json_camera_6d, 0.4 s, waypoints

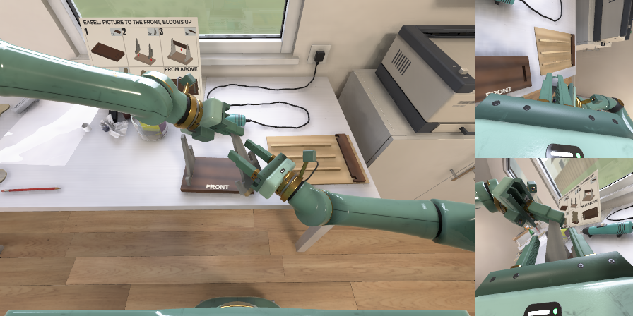R 11 -19 509, -76 -60 26, 57 -41 71, 59. L -3 -63 514, 70 20 69, 71 -14 -69, 8. Base. Head 0 54. Camera 582, 0 -59 -81
{"right": {"position": [0.011, -0.019, 0.509], "rotation": [0.314, -0.689, -0.653, 0.571, -0.413, 0.710], "gripper": 0.059}, "left": {"position": [-0.003, -0.063, 0.514], "rotation": [0.037, -0.970, 0.238, 0.713, -0.142, -0.687], "gripper": 0.008}, "base": [0.000, 0.000, 0.000], "head": [-0.001, 0.944]}

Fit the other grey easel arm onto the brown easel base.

{"right": {"position": [0.068, 0.011, 0.492], "rotation": [0.230, -0.725, -0.649, 0.607, -0.415, 0.678], "gripper": 0.059}, "left": {"position": [-0.001, -0.067, 0.508], "rotation": [0.010, -0.988, 0.156, 0.800, -0.086, -0.594], "gripper": 0.000}, "base": [0.000, 0.000, 0.000], "head": [-0.003, 0.942]}
